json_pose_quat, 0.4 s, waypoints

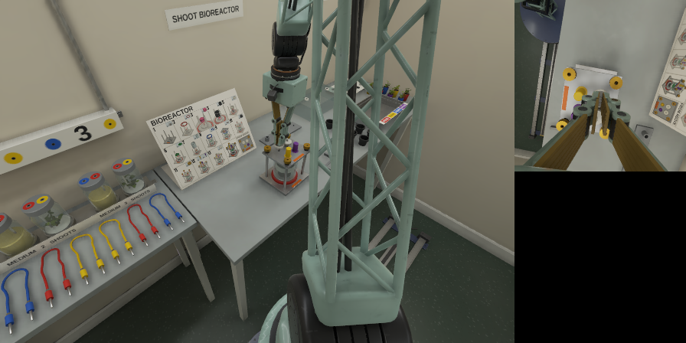R 523 -393 211, 0 0 -100, 99 10 0, 5. Base. Camera 41 155 738, 54 -48 -69, -67 -74 0
{"arm": {"position": [0.523, -0.393, 0.211], "rotation": [0.000, -0.670, -0.742, -0.001], "gripper": 0.005}, "base": [0.000, 0.000, 0.000]}

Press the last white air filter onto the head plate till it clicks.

{"arm": {"position": [0.523, -0.393, 0.195], "rotation": [-0.001, -0.669, -0.744, -0.001], "gripper": 0.000}}
